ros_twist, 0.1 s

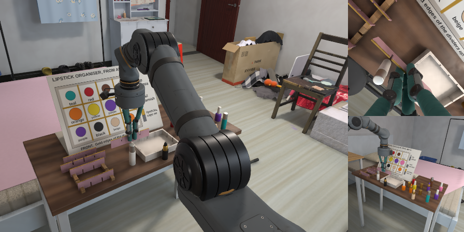R 691 -127 845, -1 -1 -100, 100 0 -1, 7. Base. Camera -8 247 1375, 68 -55 -48, -60 -80 6

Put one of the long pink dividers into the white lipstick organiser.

twist: {linear: {x: 0.029, y: -0.126, z: -0.055}, angular: {x: -0.05, y: 0.00, z: 0.00}}
gripper: {position: 0.000}
cmd_vel: {linear: {x: 0.000, y: 0.000}, angular: {z: 0.00}}
